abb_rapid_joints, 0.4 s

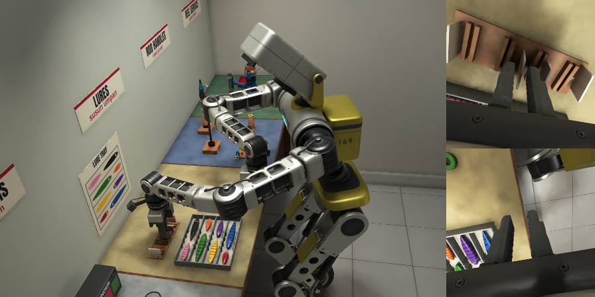R joints 88 -8 -94 110 -92 87 43, 225 99 90, -1 -1 -100, -96 26 0, 19. L joints 80 24 -87 63 -97 84 31, 560 155 37, 0 0 -100, -15 -99 0, 16. Torso joints 350. Base. Camera 337 1238 1033, -1 -84 -54, -99 7 -10
T_ROB_R: MoveAbsJ [88.4,-7.5,-93.9,110.1,-92.2,87.3,43.0], vmax, fine, tool0;
T_ROB_R: g_MoveTo 18.8;
T_ROB_L: MoveAbsJ [79.9,23.6,-87.4,63.1,-97.5,84.4,31.0], vmax, fine, tool0;
T_ROB_L: g_MoveTo 16.1;
Set_torso [349.7];
Set_base [0.0,0.0,0.0];

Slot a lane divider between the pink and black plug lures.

T_ROB_L: MoveAbsJ [79.8,23.6,-87.5,63.0,-97.6,84.2,30.9], vmax, fine, tool0;
Set_base [-0.2,0.0,0.0];
